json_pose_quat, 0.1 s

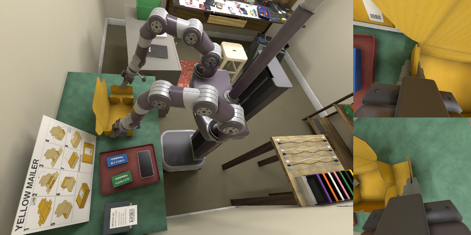R 534 -247 66, 47 22 -85, -1 -97 -25, 2. L 575 73 24, 54 -1 -84, -1 -100 1, 14. Base. Camera 439 466 946, -24 -46 -85, -97 12 21
{"right": {"position": [0.534, -0.247, 0.066], "rotation": [0.123, -0.962, 0.035, -0.242], "gripper": 0.002}, "left": {"position": [0.575, 0.073, 0.024], "rotation": [0.006, 0.960, -0.002, 0.279], "gripper": 0.014}, "base": [0.000, 0.000, 0.000]}

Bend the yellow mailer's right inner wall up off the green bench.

{"right": {"position": [0.534, -0.245, 0.067], "rotation": [0.124, -0.962, 0.032, -0.242], "gripper": 0.000}, "left": {"position": [0.574, 0.072, 0.018], "rotation": [0.007, 0.957, -0.001, 0.289], "gripper": 0.012}}
